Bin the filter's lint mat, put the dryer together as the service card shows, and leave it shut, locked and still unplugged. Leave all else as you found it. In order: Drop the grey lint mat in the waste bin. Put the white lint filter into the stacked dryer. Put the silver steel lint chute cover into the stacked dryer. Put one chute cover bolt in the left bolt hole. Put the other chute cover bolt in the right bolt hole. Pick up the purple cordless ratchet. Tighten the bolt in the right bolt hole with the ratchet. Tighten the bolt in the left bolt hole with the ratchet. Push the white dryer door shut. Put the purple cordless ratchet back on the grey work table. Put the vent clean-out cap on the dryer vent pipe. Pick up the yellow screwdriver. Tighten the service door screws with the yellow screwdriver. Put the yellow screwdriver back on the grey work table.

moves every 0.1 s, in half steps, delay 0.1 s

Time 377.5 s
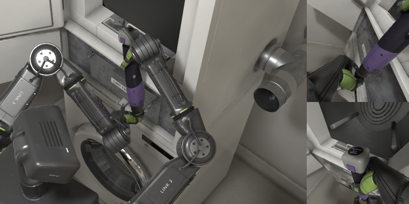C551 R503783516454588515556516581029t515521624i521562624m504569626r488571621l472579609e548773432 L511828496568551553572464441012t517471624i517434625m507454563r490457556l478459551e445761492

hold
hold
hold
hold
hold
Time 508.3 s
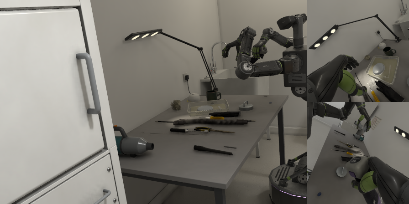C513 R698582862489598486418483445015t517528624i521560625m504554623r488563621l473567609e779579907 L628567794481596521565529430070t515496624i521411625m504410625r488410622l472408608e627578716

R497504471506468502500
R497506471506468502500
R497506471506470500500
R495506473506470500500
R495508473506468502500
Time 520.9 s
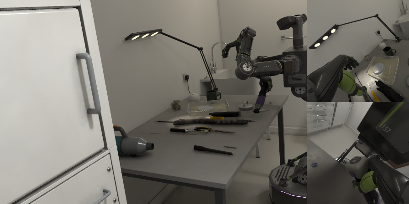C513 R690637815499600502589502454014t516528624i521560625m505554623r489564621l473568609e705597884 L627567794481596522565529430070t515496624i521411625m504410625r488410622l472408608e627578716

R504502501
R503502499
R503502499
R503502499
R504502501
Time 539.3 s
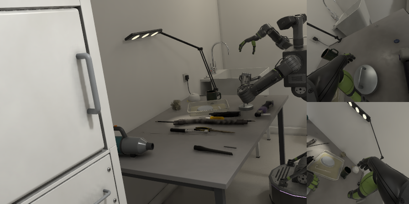C513 R676568871470595509409469528085t515497624i521597625m504597625r488597621l472598606e760566908 L659658834501600500498500400096t515526615i521380615m504380616r488380613l471383593e635624738

L499544497t500501499i500501501m500500501
L499538497t500496501i500502501m500501500
L501536498t500501499i500499500
L501522498
Lt500502499
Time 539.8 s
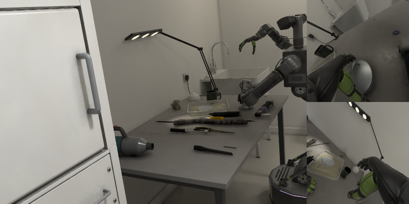C513 R676568871470595509409469528085t515497624i521597625m504597625r488597621l472598606e760566908 L658670834501600500498500400096t515524616i521381616m504381616r488380613l472383593e638628737

Lm500500501
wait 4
L500498500
hold
hold
hold
L501500498
L501502498
L501504498
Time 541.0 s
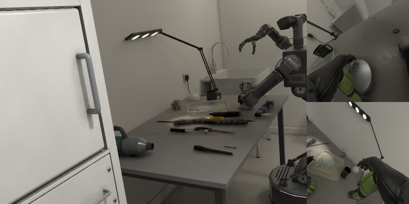C513 R676568871470595509409469528085t515497624i521597625m504597625r488597621l472598606e760566908 L658670834500600500498500400096t515526615i521380616m504381617r488380613l472383593e638628737

L501504498e497496501
L501506498
L501506498
L501506496
L501504498
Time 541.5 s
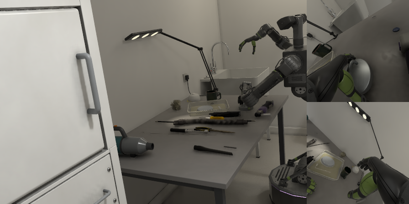C513 R676568871470595509409469528085t515497624i521597625m504597625r488597621l472598606e760566908 L658672834501600500498500400096t515526615i521380616m504381617r488380613l472383593e638628737

L501504498
L501504498
L501506498
L501498498
Lm500499500
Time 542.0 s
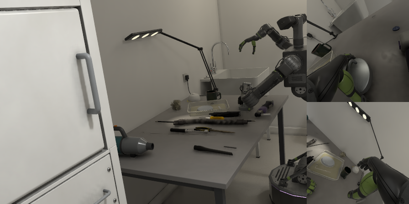C513 R676568871470595509409469528085t515497624i521597625m504597625r488597621l472598606e760566908 L658673835500600501498501400096t515526615i521380616m504381617r488380613l472383593e638629736

hold
hold
hold
hold
L501486496
L501478496
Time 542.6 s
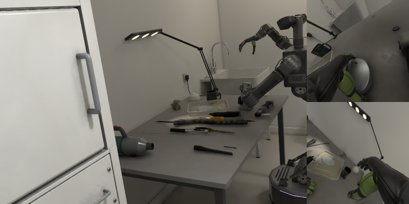C513 R676568871470595509409469528085t515497624i521597625m504597625r488597621l472598606e760566908 L658672834501600500498500400096t515526615i521380616m504380617r488380613l472383593e638628737

L501482498
hold
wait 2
Lt500496503i500506504m500506504r500504503l500504504
Lt500495503
Li500506504m500506504r500504503l500504504
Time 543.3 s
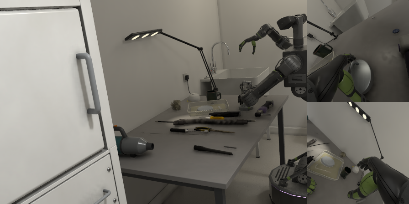C513 R676568871470595509409469528085t515497624i521597625m504597625r488597621l472598606e760566908 L658670834500600500498500400096t515524616i521383618m504382619r488382614l471385594e638627737

Li500506503m500506503r500505503l500505504
Lt500499501i500506504m500506503r500505503l500505503
Lt500498501i500501500m500506503r500505503l500509506
Lt500498501m500505502r500504503l500508505
Lt500497502m500505502r500504503l500505503
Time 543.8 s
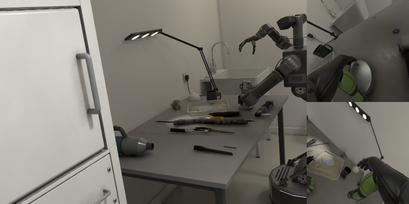C513 R676568871470595509409469528085t515497624i521597625m504597625r488597621l472598606e760566908 L658670834501600500498500400096t515520619i521389622m504391624r488389619l472396603e638627737

Lt500496503m500499500r500505502l500505502
Lm500499500r500506501l500505502
Lt500494501i500502501m500502500r500503500l500496498
Lt500487503i500506502m500505501r500502501
Lt500482504i500508503m500507501r500503501
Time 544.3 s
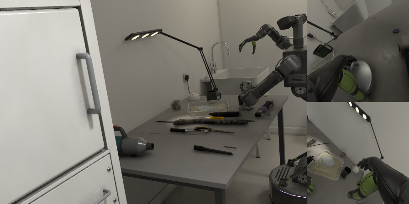C513 R676568871470595509409469528085t515497624i521597625m504597625r488597621l472598606e760566908 L658670834500600500498500400096t515517621i521389621m504391624r488394621l472403606e638627737

Lt499485503r500504501
Lt499486503i500506502m500509501r500505501
Lm500509502
Lt498488502r501506502l500501500
hold
Lt497488502l500498499
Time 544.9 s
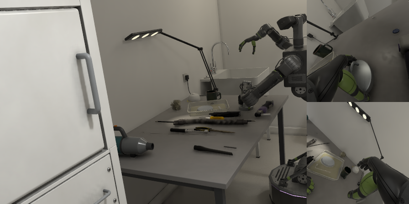C513 R676568871470595509409469528085t515497624i521597625m504597625r488597621l472598606e760566908 L658670834501600500498500400096t516513622i521391621m504390624r487393621l472398603e638627737

L501484498l500495497
L501456498
L500434500t496488502m501510501r501505501l500501501
L501426498l499502501
L503424497
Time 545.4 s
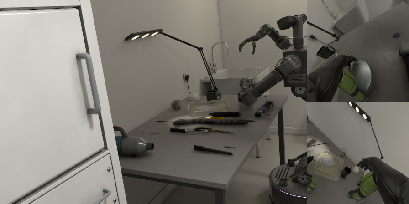C513 R676568871470595509409469528085t515497624i521597625m504597625r488597621l472598606e760566908 L658661834500600500498500400096t516513622i521391621m504391624r487393621l472396603e635623738

L501424498l500499499
L501424498499498502500l500497498
L499424497
L492420493499496504500
L476416485499494508500
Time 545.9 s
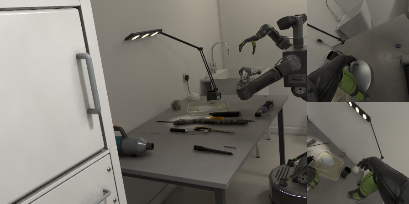C513 R676568871470595509409469528085t515497624i521597625m504597625r488597621l472598606e760566908 L658641834499600500499500400096t515513622i521391621m504390624r487393621l472395601e630613743

L459414477500488513500
L447416469499482515500
L442416460501480515500e484440479
L443416457501478515500e485440471
L447414453504474512500
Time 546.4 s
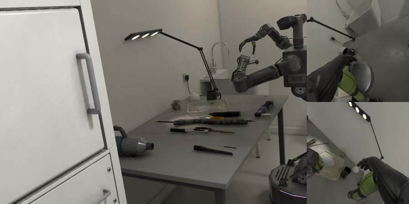C513 R676568871470595509409469528085t515497624i521597625m504597625r488597621l472598606e760566908 L645618827487599499514501401096t515513622i521391621m504390624r487393621l472395601e626598738

L452412451507472509500
L457412449510472508500
L462410446513472507500
L468408442516470503500
L475408440518470502500t497489502i499507502r502505501l500499499
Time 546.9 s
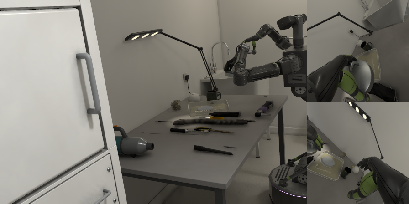C513 R676568871470595509409469528085t515497624i521597625m504597625r488597621l472598606e760566908 L632595813479598503539511409096t515513622i521391621m504390624r487393621l472395601e625587728

L483412439522472499500
L489414441522472497500
L494420445523476495500
L498430451523480495500
L500452464518486496500i499506502m500510502r501507502
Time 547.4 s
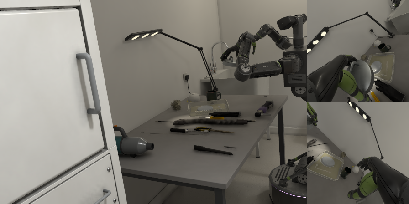C513 R676568871470595509409469528085t515497624i521597625m504597625r488597621l472598606e760566908 L628572798479596518561528425096t515514621i521391621m504391624r488393621l472394600e627579717

L502476482
L501494496500498500500
hold
hold
hold
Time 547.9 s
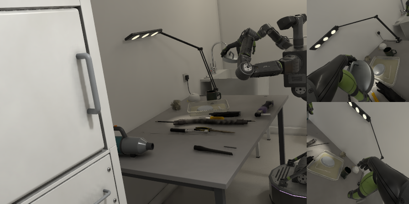C513 R676568871470595509409469528085t515497624i521597625m504597625r488597621l472598606e760566908 L628568795479595522565531430096t515514621i521391621m504391624r488393622l472394600e627579716

hold
L505498498
hold
hold
hold
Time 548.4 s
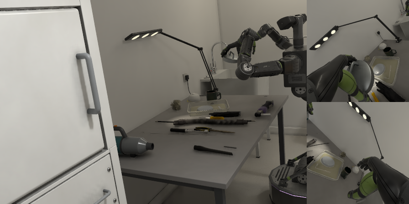C513 R676568871470595509409469528085t515497624i521597625m504597625r488597621l472598606e760566908 L628568795479595522564531430096t515514621i521391621m504391624r488393622l472394600e627579716

B500501499
B499505498
B497511495
B495518492
B494524490
B492530488
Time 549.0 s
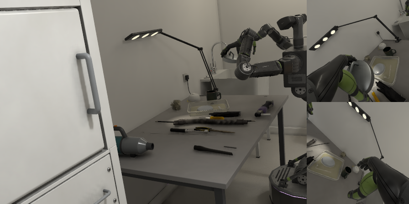C513 R676568867470595510410469530085t515497624i521597625m504597625r488597621l472598606e761566900 L627568793479595522563531429096t515514621i521391621m504391624r488393622l472394600e624579711

Lt498490502r501506501 B491535485
B490540483
B489544481
B488549479
B487553477
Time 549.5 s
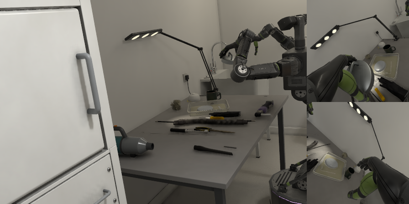C513 R675568850471595512412469535085t515497624i521597625m504597625r488597621l472598606e762566877 L621568779481595524559531425096t515514621i521391622m504391625r488393621l472394600e612579697

B486557475
B486560474
B485563473
B484565472
B484567471
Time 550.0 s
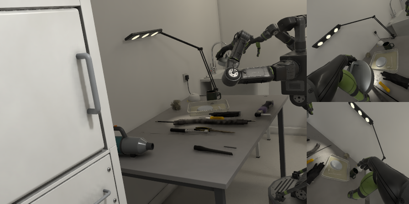C513 R671568825472595514416469544085t515497624i521597625m504597625r488597621l472598606e760566842 L610568759483595526551531420096t515514621i521391622m504391625r488393621l472394600e593579678

B484568470
B484569470
B484569470
B484568471
B484567471
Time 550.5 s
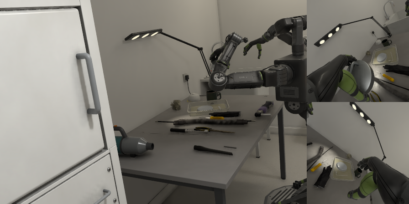C513 R663568796474595518421469553085t515497624i521597625m504597625r488597621l472598606e754566804 L596568738486595528542531414096t515514621i521391622m504391625r488393621l472394600e570579660

B484566471
B484565472
B485562473
B486558475
B487555476
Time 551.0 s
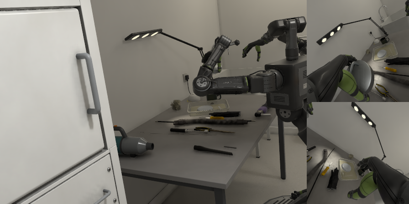C513 R653568770476595520427469561085t515497624i521597625m504597625r488597621l472598606e744566769 L580568719489595529532531411096t515514621i521391622m504391625r488393621l472394600e546579645

B487551478
B488547480
B490542482
B491537484
B492532486
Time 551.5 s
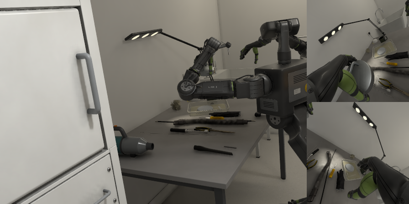C513 R644568752478595522432469567085t515497624i521597625m504597625r488597621l472598606e735566745 L567568707491595530525531408096t515514621i521391622m504391625r488393621l472394600e529579636

Lt497490502i498506502m501510502r501507502 B493526488
B495520491
B496514494
B498509497
hold
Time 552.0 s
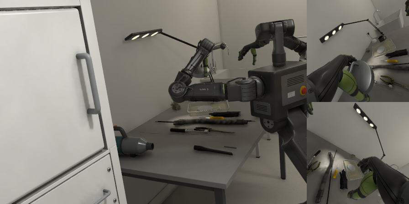C513 R640568744479595523435469569085t515497624i521597625m504597625r488597621l472598606e731566735 L561568701493595530522531407096t515514621i520391622m504391625r487394622l472394600e521579633

hold
hold
hold
hold
hold
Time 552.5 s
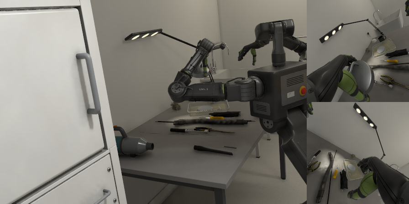C513 R640568744479595523435469569085t515497624i521597625m504597625r488597621l472598606e731566735 L561568702492595530522531407096t515515621i520391622m504391625r487394622l472394600e521579632

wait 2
Rl500499500
Rt500499500
Rt500497500i501503500m500502500r500488500l500497502
Rt500494500i502506500m501506500r500465490l502478504
Rt500492499i502508499m502508500r502445463l506449490
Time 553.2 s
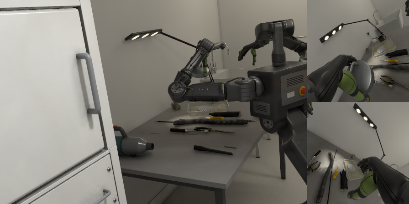C513 R639568744479595523435469569088t515495624i522599625m504598625r488591621l472596606e731566735 L561568702492595530522531407096t515515621i520391622m504391625r487394622l472394600e521579632

Rm502508500r502457452l507444463 Li500505502r502506501
Rr502479457l504466451
Rl501492466
hold
Rt500504501i500498501m500498500r500500497l501501496
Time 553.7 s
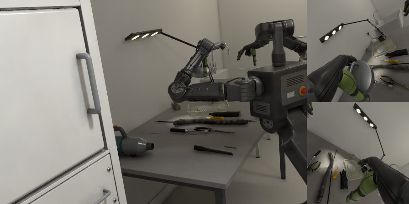C513 R639568744479595523435469569096t515488623i523606624m506607625r490540568l478539563e731566735 L561568702492595530522531407096t515515621i521391622m504391625r488394622l472394600e521579632

R491516507497508503500t500517501i500488501m500488500
R476540519495520507500
R465560528493528508500t500513500i501488500m500488500l500500499
R459570532490532509500t500511500i501490500m500488500
R456574535490534511500t500513500i500489500m500488500
